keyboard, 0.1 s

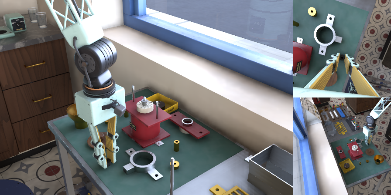R -140 649 768, 0 100 0, -71 0 -70, 22. Base. Camera 677, -1 49 87, 100 2 0

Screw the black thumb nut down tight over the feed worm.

> d1 r9 w1 q1 x22
